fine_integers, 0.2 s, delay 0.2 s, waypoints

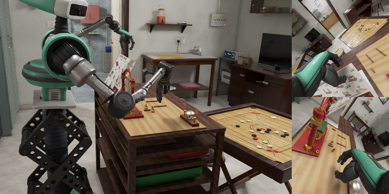R 515 -86 136, 1 1 -100, 34 94 1, 27, tips 15 27 124, 23 69 125, 6 69 125, -10 40 65, -21 39 59. L 474 398 356, 8 0 -100, -100 0 -8, 36, tips 15 -21 124, 24 -73 126, 7 -72 125, -10 -40 66, -21 -39 60. Base. Camera -61 -1365 563, 35 89 -29, 94 -35 3
51525,-8624,13580,5429,30829,166,2713,1536,2678,12364,2348,6889,12501,611,6892,12510,-981,4041,6479,-2111,3918,5866,47354,39836,35628,-21872,21821,-874,3613,1491,-2132,12422,2401,-7266,12563,655,-7226,12532,-984,-3993,6591,-2141,-3878,5959,0,0,0

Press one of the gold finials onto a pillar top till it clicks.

52241,-3740,11545,3538,31112,174,3090,1542,2441,12421,2349,7048,12564,615,7036,12552,-986,3999,6667,-2091,3830,5970,47390,39840,35615,-21882,21791,-875,3598,1490,-2080,12422,2398,-7272,12561,641,-7183,12531,-988,-3984,6588,-2062,-3863,5879,-8,-1,-1
